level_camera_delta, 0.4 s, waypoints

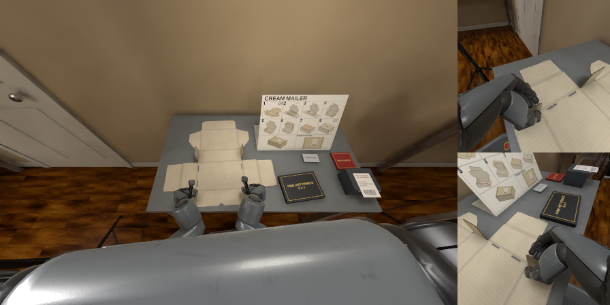R 89 685 234, -40 80 45, 91 32 25, 25, tips 17 27 123, 25 69 125, 6 67 125, -14 67 121. L -166 687 219, 34 80 50, 94 -31 -14, 15, tips 17 -34 122, 25 -65 124, 6 -66 124, -14 -65 121. Base. Head -6 58. Camera 1523, 0 85 53, 100 0 0

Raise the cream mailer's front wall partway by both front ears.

R503501501505500500488t500506500i500493500m500492500r500492500 L497500501505500501495t500500502i500505501m500506501r500508500
